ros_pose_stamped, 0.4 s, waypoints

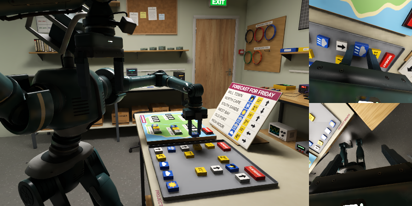R 358 -213 366, 0 0 -100, 0 -100 0, 110. L 454 334 76, 1 0 -100, 82 57 1, 35. Base. Camera 648 -583 433, -40 89 -22, 92 40 -2
right_pose: {position: {x: 0.3580, y: -0.2135, z: 0.3656}, orientation: {x: -1.000, y: 0.000, z: 0.001, w: 0.000}}
right_gripper: {position: 0.1100}
left_pose: {position: {x: 0.4537, y: 0.3338, z: 0.0764}, orientation: {x: 0.464, y: 0.886, z: 0.003, w: 0.002}}
left_gripper: {position: 0.0349}
base: {forward: 0.0000, left: 0.0000, turn_left: 0.000}

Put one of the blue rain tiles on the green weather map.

right_pose: {position: {x: 0.3580, y: -0.2134, z: 0.3657}, orientation: {x: -1.000, y: 0.000, z: 0.000, w: 0.000}}
left_pose: {position: {x: 0.3728, y: 0.4516, z: 0.0757}, orientation: {x: 0.468, y: 0.884, z: 0.003, w: 0.002}}
left_gripper: {position: 0.0269}
